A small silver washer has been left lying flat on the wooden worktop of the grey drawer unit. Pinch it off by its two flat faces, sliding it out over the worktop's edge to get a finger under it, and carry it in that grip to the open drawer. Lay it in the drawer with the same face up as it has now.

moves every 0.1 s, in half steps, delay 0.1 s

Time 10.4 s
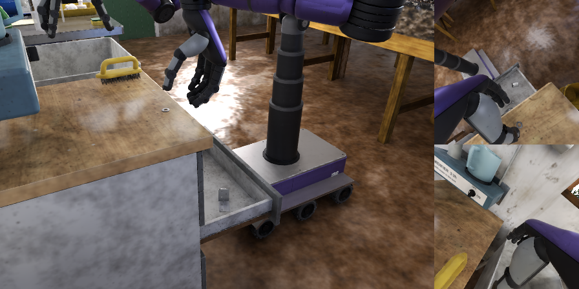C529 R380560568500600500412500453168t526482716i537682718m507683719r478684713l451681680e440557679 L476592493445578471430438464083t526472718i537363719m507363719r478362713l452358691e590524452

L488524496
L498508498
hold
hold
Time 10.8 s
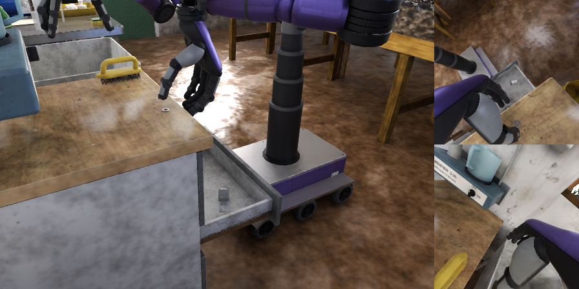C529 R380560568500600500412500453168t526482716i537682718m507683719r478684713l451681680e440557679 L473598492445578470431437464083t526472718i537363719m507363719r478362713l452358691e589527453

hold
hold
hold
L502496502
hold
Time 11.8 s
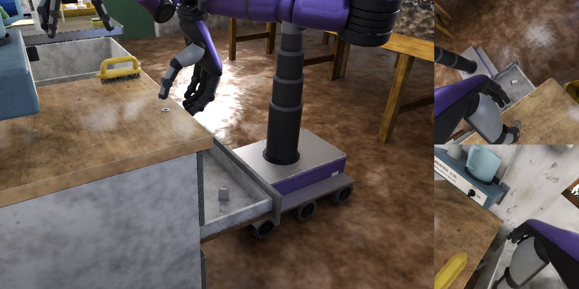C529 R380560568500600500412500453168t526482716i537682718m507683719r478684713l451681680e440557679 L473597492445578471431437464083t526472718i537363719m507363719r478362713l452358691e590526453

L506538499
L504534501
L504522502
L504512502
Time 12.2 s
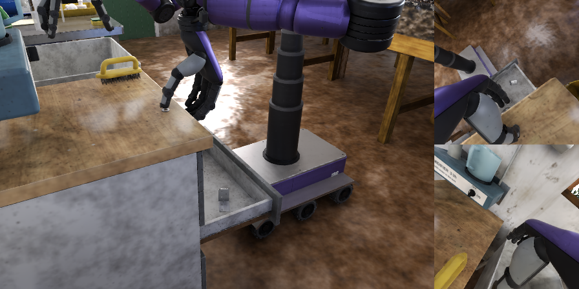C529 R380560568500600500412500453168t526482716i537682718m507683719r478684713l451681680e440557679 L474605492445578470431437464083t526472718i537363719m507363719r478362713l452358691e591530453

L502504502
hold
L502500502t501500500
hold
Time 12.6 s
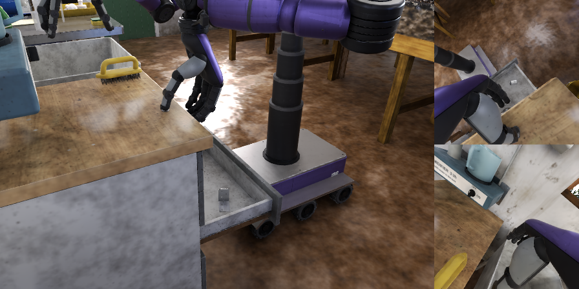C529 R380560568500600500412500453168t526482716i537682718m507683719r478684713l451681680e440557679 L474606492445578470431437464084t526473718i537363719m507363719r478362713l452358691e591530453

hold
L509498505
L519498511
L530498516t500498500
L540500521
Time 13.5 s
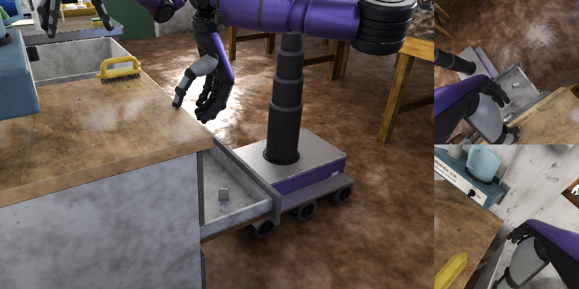C529 R381560568500600500412500453168t526482716i537682718m507683719r478684713l451681680e440557679 L483606497444577470432436464084t526474718i537363719m507363719r478362713l452358691e597531452

L508488503
L504478502t500499500i500504500m500504500r500504500l500505500
L500474502502500500500t500501500i500505500m500505500r500505500
L500476500i500508500m500508500r500508500l500508500
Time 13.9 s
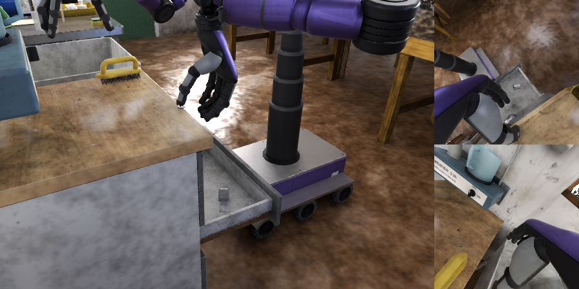C529 R380560568500600500412500453168t526482716i537682718m507683719r478684713l451681680e440557679 L485604498444578471431437464082t527472718i537364719m507364719r478363713l452360691e598530451

L500482498501500504500i500505500m500505500r500505500
L500488500501500506500i500505500m500505500r500505500l500505500
L500494502503498508500i500505500m500505500r500505500l500505500
L500496502505498509500i500505500m500505500r500505500l500505500
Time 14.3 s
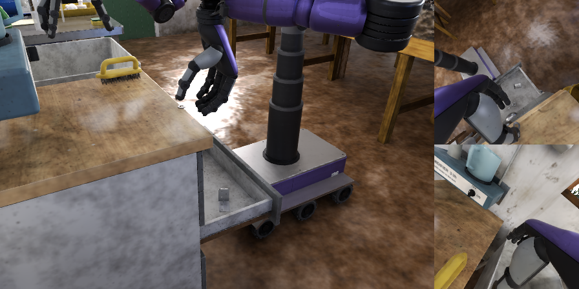C529 R380560568500600500412500453168t526482716i537682718m507683719r478684713l451681680e440557679 L485601498442577472433436463075t527473718i536372719m507372719r478371713l452368691e600529451

L500498500505500511500i500505500m500505500r500505500l500505500
L500500500504500513500i500505500m500505500r500505500l500505500e519502496
L502498500506500513500i500505500m500505500r500505500l500505500
L502496500506500513500i500505500m500505500r500505500l500505500
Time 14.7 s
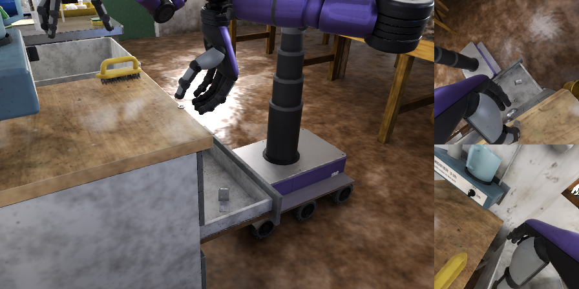C529 R380560568500600500412500453168t526482716i537682718m507683719r478684713l451681680e440557679 L484600498438574473438433460069t527473718i536378719m507378719r478377713l452374691e606529449

L502498500508500513500i500505500m500505500r500505500l500505500
L502498500508500515500i500505500m500505500r500505500l500505500
L500496500508500515500i500505500m500505500r500505500l500505500
L500498500508500515500t500492500i500501500m500501500r500506500l500506500
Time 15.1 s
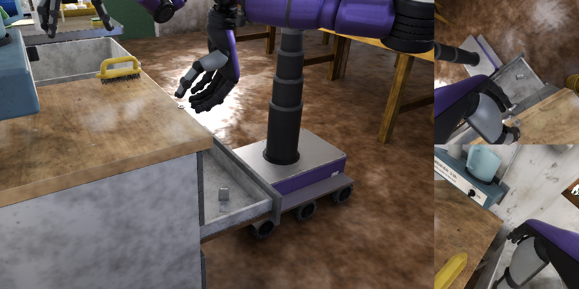C529 R380560568500600500412500453168t526482716i537682718m507683719r478684713l451681680e439557679 L483600498430567476446428456062t527473718i536386719m507385719r478384713l452381691e615529448

L500498500508500515500t500482498i500505498m500502499r500505500l500505500
L500498498506500515500t500489500i500505500m500505500r500505500l500505500
L499496496506500515500t500488500i500503500m500504500r500505500l500504500
L498496498506500515500t499489501i500502501m500504501r500505500l500504500
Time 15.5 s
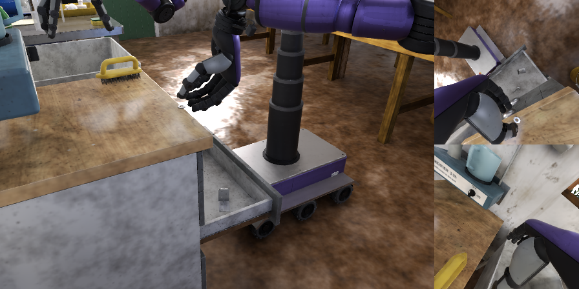C529 R380560568500600500412500453168t526482716i537682718m507683719r478684713l451681680e439557679 L482599498423561478455425451043t527459717i536391718m507389719r478391713l452388691e624530448

L500498498506500515500t500487500i500504500m500504500
L500498498506500513500t500488500m500505500
L499498496505500511500t500496499m500502499
L499496496505500511500t501489497i500507498m500505499
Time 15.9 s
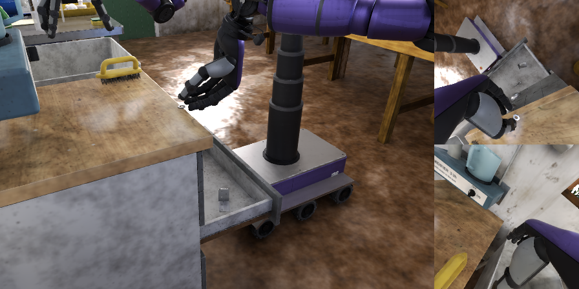C529 R380560568500600500412500453168t526482716i537682718m507683719r478684713l451681680e439557679 L481599497418553480463424447024t527446718i536395719m507395719r479396713l452392691e632530448

L499498496503500508500t500499500i500499500m499500500
L501498496503500506500t500493499i500502500m500501500
L498498500503502504500t499503502i500497501m500498501
L500500500t500499500i500501500m500501500
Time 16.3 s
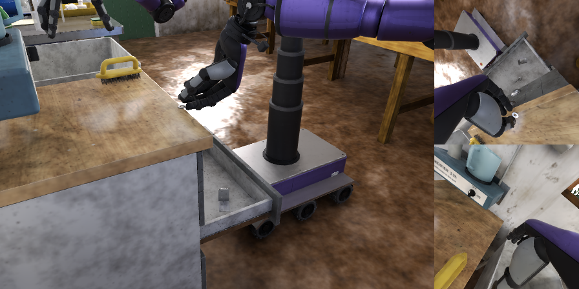C529 R381560568500600500412500453168t526482716i537682718m507683719r478684713l451681680e439557679 L480598496415549481468423445016t527440716i536397719m507397719r479396713l452392691e637529448

L502500500500500502500t500493498i500504499m500502499
Lt500499500i501500500m500501500
Lt500496500i500501500
Lt499503502i500498501r500502500l500502500
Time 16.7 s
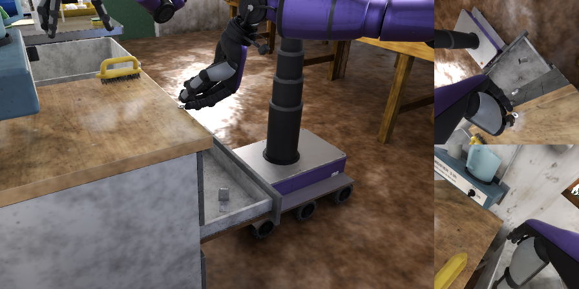C529 R380560568500600500412500453168t526482716i537682718m507683719r478684713l451681680e439557679 L479598496414548482469423444010t527435716i537400718m507398718r479396713l452392691e638529448

Lt500501500i500500501
Lt500497499i500503499m500502499
Lt500501500i500501500m500501500
Lt500502501i500499500
Lm500499501
hold
L500500500
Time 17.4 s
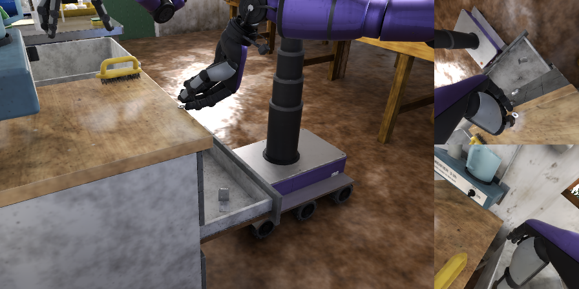C529 R380560568500600500412500453168t526482716i537682718m507683719r478684713l451681680e439557679 L479598496414548482469423444013t526438717i537399719m507398719r479398713l452394691e638529448

L494510497
L491522493
L495522495
L500514500
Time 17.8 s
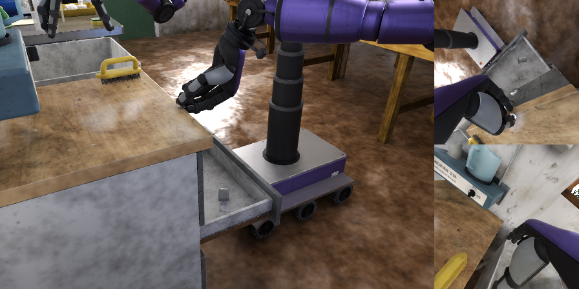C529 R380560568500600500412500453168t526482716i537682718m507683719r478684713l451681680e439557679 L478602495414548482469423444014t526438717i537399719m507398720r479398713l452394691e637531448

L505502505
L509500505t500498500
hold
hold
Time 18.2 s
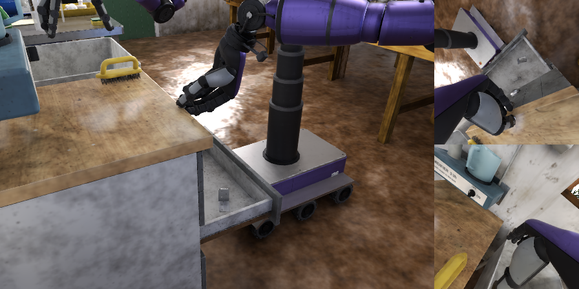C529 R380560568500600500412500453168t526482716i537682718m507683719r478684713l451681680e439557679 L479603496414547482469423444015t526440718i537399719m507398720r479398713l452394691e638531448

Lt501497499
Li500504500m500506499r500505500l500505500
hold
Lt501498500i500505500m500505500r500505500l500505500
Lt501499500i500505500m500504501r500505500l500505500
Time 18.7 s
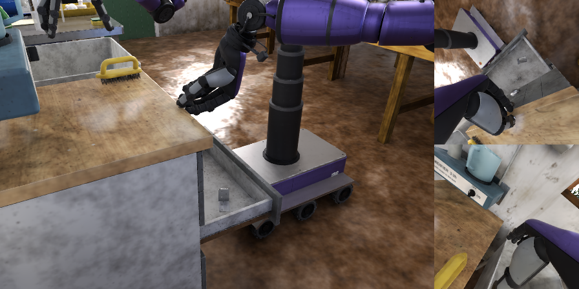C529 R380560568500600500412500453168t526482716i537682718m507683719r478684713l451681680e439557679 L479603496414547482469423444010t526439718i537402719m507404719r479402713l452398691e638531448

Li500505500m500504500r500505500l500505500
Li500505500m500504500l500504500
Lt501493498i500501499m500500499r500504500l500504500
Lt502487497i500502498m500500499
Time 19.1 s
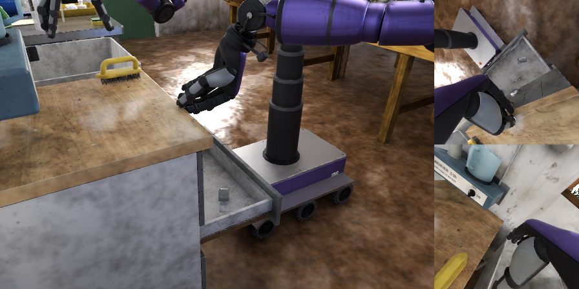C529 R380560568500600500412500453168t526482716i537682718m507683719r478684713l451681680e439557679 L479603496414547482469423444006t525440718i537408719m507408719r479408713l452404691e638531448

L502498502t501491498i500499499m500499499
L506496503i499500500m500501500r500501500l500501500
L508492503t502495499i500500501
L511486506t502496499
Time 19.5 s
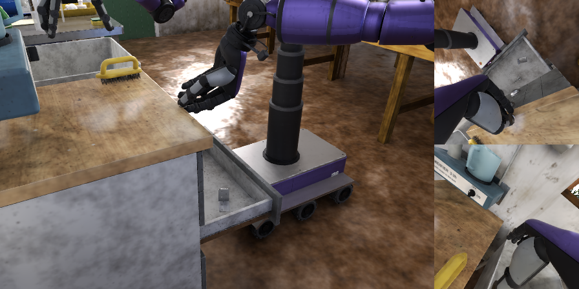C529 R380560568500600500412500453168t526482716i537682718m507683719r478684713l451681680e439557679 L479602496414547482469423444000t525434717i536408718m507408718r478410713l452407691e638531448

L515484508t502496499r500501500l500501500
L519484511t501496499i500503499m500501500
L517488510l500501500
Li499504499r500501500
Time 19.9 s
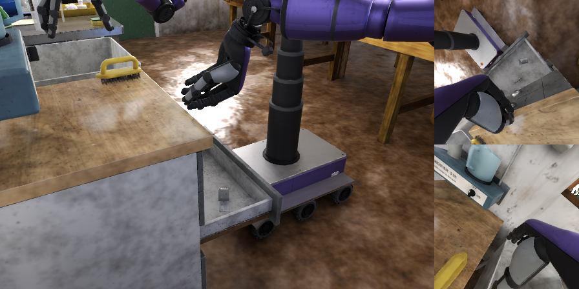C529 R380560568500600500412500453168t526482716i537682718m507683719r478684713l451681680e439557679 L482599497414548482469423444000t526431716i537408719m507409718r478411713l452408691e640529448

hold
hold
Lm500501500
L503498504
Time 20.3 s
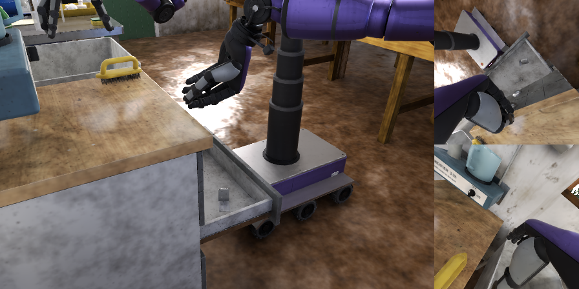C529 R380560568500600500412500453168t526482716i537682718m507683719r478684713l451681680e439557679 L483599498414548482469423444000t526431716i536408719m507409718r478412713l452408691e641529448

L514500518500498498500
L526504534502494496500t500496500
L532512551505486491500t500495499i500504498
L530522560508476483500
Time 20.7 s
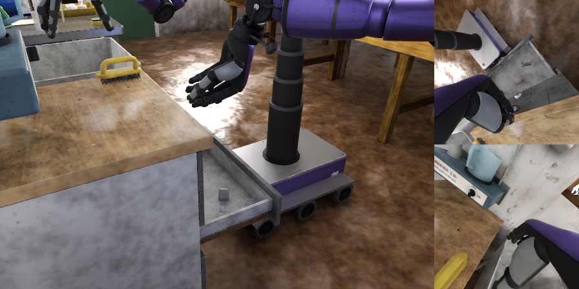C529 R380560568500600500412500453168t526482716i537682718m507683719r478684713l451681680e439557679 L486600502416550479469424442000t526431717i536409719m507410718r478412713l452408691e641529448

L522538563511472477500t501494498i500505498m500501500
L514554560511472477500t501493498i500506498m500501499
L507570553511472477500t502492497i500507497e401552513
L502580549513474479500t502490497i499508497m500501499
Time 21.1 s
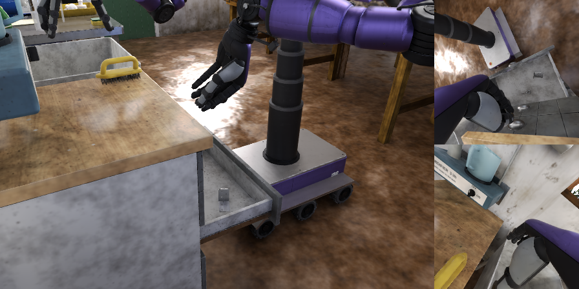C529 R380560568500600500412500453168t526482716i537682718m507683719r478684713l451681680e439557679 L491610514430564467472433431000t525430716i537409719m507411718r478412713l452408691e627537449

L494588544513476479500t502489497i499508497m500502500
L491596537512476481500t502490497
L486598528510478483500i499510497m500502499
L487600524510480485500m500502499
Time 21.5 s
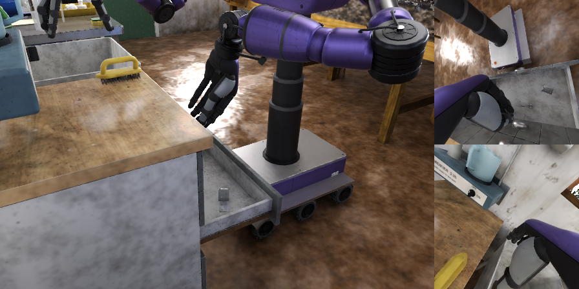C529 R380560568500600500412500453168t526482716i537682718m507683719r478684713l451681680e440557679 L491631521448576460477443421000t525428716i537409719m507412718r478412713l452408691e611549454

L486600518510480485500t503490497
L486602514510482487500i499510496
L484602512509484489500m500503499
L487602508509484491500e468546532
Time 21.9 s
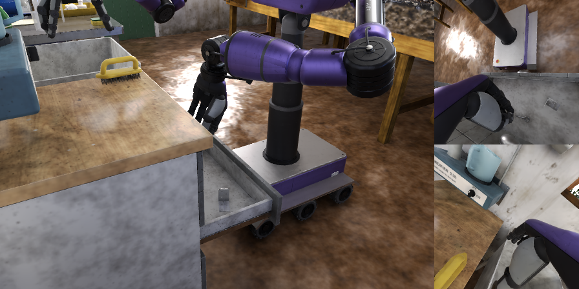C529 R380560568500600500412500453168t526482716i537682718m507683719r478684713l451681680e440557679 L488654525466584458483450415000t524428716i537410719m507412718r478412713l452408691e600560461

L487602506509486493500e472544531
L488602502506492497500e478544531
L490600501504496501500
L492594499
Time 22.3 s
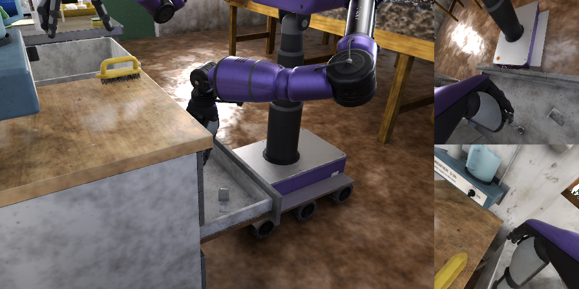C529 R380560568500600500412500453168t526482716i537682718m507683719r478684713l451681680e440557679 L486674526476588458488455412000t524428716i537411719m507412718r478412713l452408691e593570468

L494580497
L498564500
L498544498
L500528498
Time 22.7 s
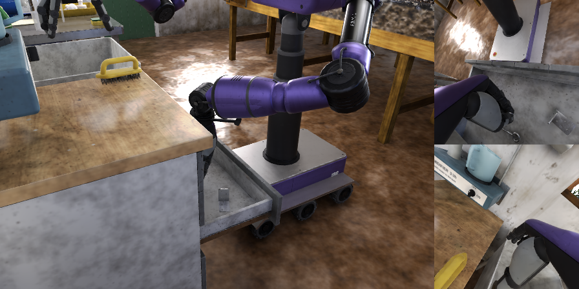C529 R380560568500600500412500453168t526482716i537682718m507683719r478684713l451681680e439557679 L484694526477588458489455411000t524428716i537411719m507412718r478412713l452408691e592577473

L500512498
hold
Lt504492498i499508497m501501499
Lt504497499i499505498m501500500
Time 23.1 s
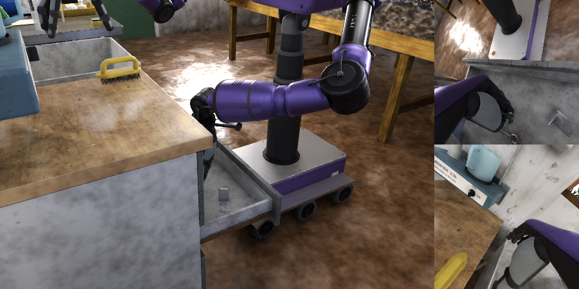C529 R380560568500600500412500453168t526482716i537682718m507683719r478684713l451681680e439557679 L484697526475588459489455411000t524428716i537411719m507412718r478412713l452408691e593579474

L500500500t504499500
L500506500t503498500
L500510500t502498500i500503499
L500508502t500498499i500501500
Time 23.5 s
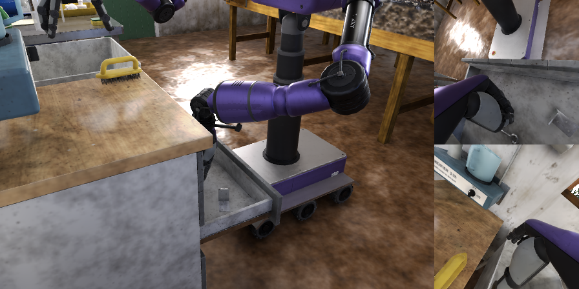C529 R380560568500600500412500453168t526482716i537682718m507683719r478684713l451681680e440557679 L484697526475588459489455411000t525431717i536411718m508412718r478412713l452408691e593579474

Lt500500499i500499500m500499500r500499500l500499500
Lt500501500i500498500m500497500r500497500l500497500
Lt500503500i500496500m500496500r500496500l500496500
Lt500504500i500495500m500495500r500495500l500495500
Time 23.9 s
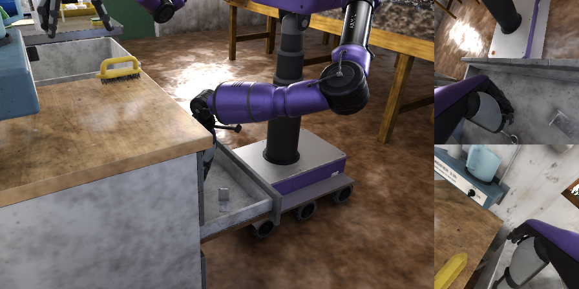C529 R380560568500600500412500453168t526482716i537682718m507683719r478684713l451681680e439557679 L483698526475588459489455411000t525432717i536409719m508410718r479410713l452406691e592579474

L502498500t501506500i500492500m500490500r500488500l500490500
Lt501503501i500493501m500491501l500490500
Lt501502501
Li501496501
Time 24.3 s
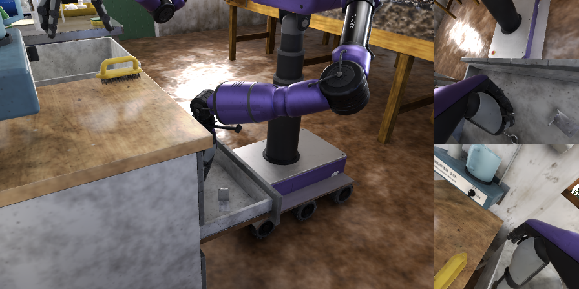C529 R380560568500600500412500453168t526482716i537682718m507683719r478684713l451681680e439557679 L483698526475588459489455411010t525437717i536402719m508400719r478398713l452395691e592579474

Lt501501500i501495501
L504500502504500497500
L505500505511500493500i500495501
L507500509517500490500i500494501m499499500
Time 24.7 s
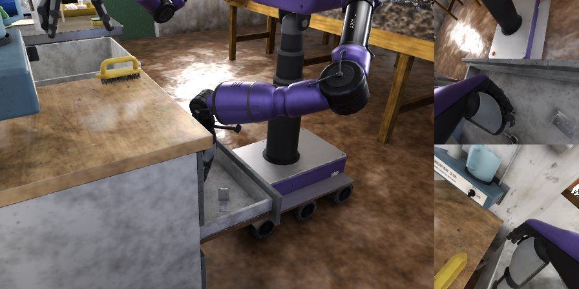C529 R380560568500600500412500453168t526482716i537682718m507683719r478684713l451681680e439557679 L484698526475588460488456411011t526438717i537401719m508399719r478397713l452394691e592579474

L510500513520500488500i500494501
L513500522517500490500i500494502
L517496526511500493500t500502500i500493502m500498500r500498500l500498500
L515484522
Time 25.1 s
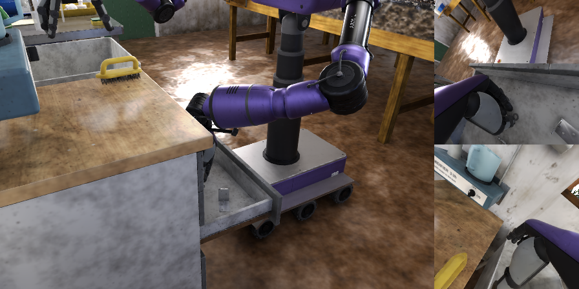C529 R380560568500600500412500453168t526482716i537682718m507683719r478684713l451681680e440557679 L486698531482595474485471406014t526438717i536398719m507398719r478397713l452394691e592579475

L510464513500498498500t500505500i501492501m500495500r500495500l500495500
L507438507t500512500i500490499m500488500r500488500l500488500
L507418505t500517500i500487499m500483500r500487500l501485500e490470485
L511406507r500487500l500487500e490464481
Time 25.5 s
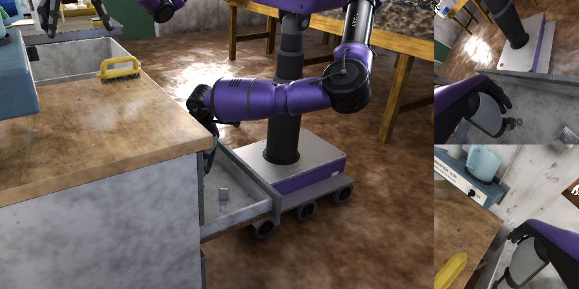C529 R380560568500600500412500453168t526482716i537682718m507683719r478684713l451681680e439557679 L488689534483595474485472405034t526447717i537386720m507388719r478388713l452384691e593578473

L513398510
L517394512i500499500
L515394510
L515404510
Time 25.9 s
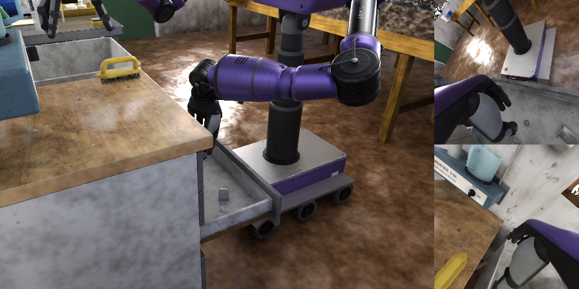C529 R380560568500600500412500453168t526482716i537682718m507683719r478684713l451681680e440557679 L491667536482595474485472405052t526457717i537378719m507379719r478378713l452374691e596569467

L511416509
L507438507
L504458502
L504480501
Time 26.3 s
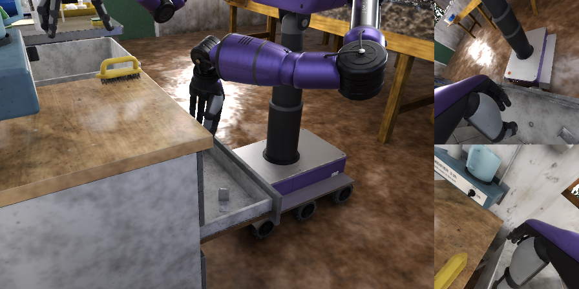C529 R380560568500600500412500453168t526482716i537682718m507683719r478684713l451681680e440557679 L493651537483595474485472405053t526457717i537378719m507379719r478378713l452374691e596563463

L502492500
hold
hold
hold
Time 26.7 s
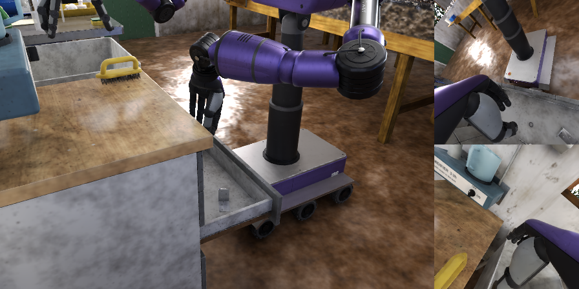C529 R380560568500600500412500453168t526482716i537682718m507683719r478684713l451681680e440557679 L494650537484595475485472405053t526457717i537378719m507379719r478378713l452374691e595562463

hold
hold
hold
hold
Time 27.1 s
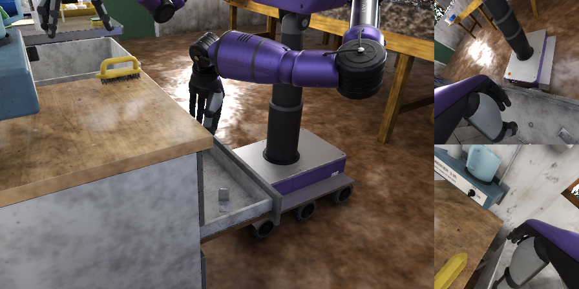C529 R380560568500600500412500453168t526482716i537682718m507683719r478684713l451681680e440557679 L494650537484595474485472405053t526457717i537378719m507379719r478378713l452374691e595562463

hold
hold
hold
